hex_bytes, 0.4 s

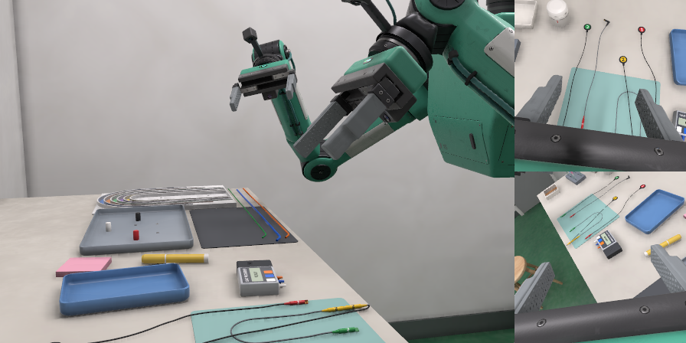R 8 11 1078, -12 46 -88, -95 20 23, 110. L 68 56 562, -68 69 -24, -24 10 97, 84. Camera 306, 0 15 99, 100 1 0

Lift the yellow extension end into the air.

8008007FF7FF8008000004D1B379FF7D44B2813545
